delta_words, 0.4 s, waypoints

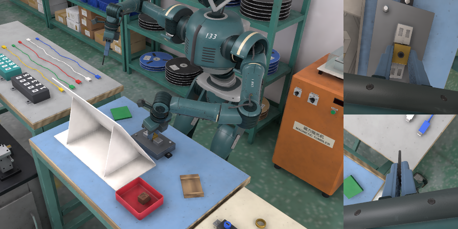R -299 780 1621, -23 97 -10, -1 10 100, 5. L -51 899 1135, -17 94 30, 72 -9 69, 26. Base. Camera 956, 1 58 82, 100 -2 0

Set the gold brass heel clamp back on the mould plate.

R right 0 close 5 L down 8 close 26 B500500500
